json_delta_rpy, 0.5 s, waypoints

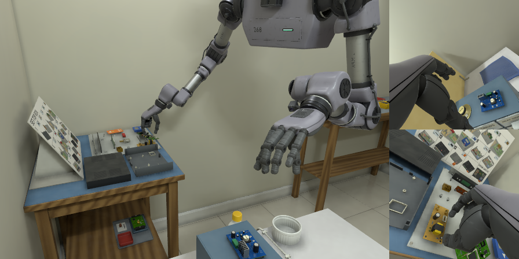R 258 -558 74, 0 1 -100, 90 -44 0, 21, tips 15 21 124, 23 70 125, 5 44 75, -11 41 66, -27 38 60. L 437 315 293, 35 14 -93, -94 10 -34, 96, tips 15 12 123, 26 -105 124, 5 -106 125, -16 -106 122, -40 -102 103. Base. Camera 903 606 566, -59 -73 -34, -78 62 1

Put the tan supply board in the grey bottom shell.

{"right": {"position": {"x": 2.7, "y": 3.8, "z": -14.5}, "rotation": {"roll": 0.0, "pitch": -0.1, "yaw": 0.4}, "grip": 0.24, "thumb": {"thumb_x": 0.1, "thumb_y": -0.1, "thumb_z": 0.0}, "index": {"index_x": 0.1, "index_y": 1.7, "index_z": 0.2}, "middle": {"middle_x": 0.0, "middle_y": -0.4, "middle_z": 0.0}, "ring": {"ring_x": 0.1, "ring_y": 0.1, "ring_z": 0.2}, "little": {"little_x": 0.0, "little_y": 0.0, "little_z": 0.5}}, "left": {"position": {"x": 0.1, "y": -0.1, "z": 0.0}, "thumb": {"thumb_x": 0.0, "thumb_y": -0.1, "thumb_z": 0.0}, "index": {"index_x": 0.0, "index_y": 0.1, "index_z": 0.0}, "middle": {"middle_x": 0.0, "middle_y": 0.1, "middle_z": 0.0}}, "base": {"forward": 0.0, "left": -0.3, "turn_left": 0.0}}
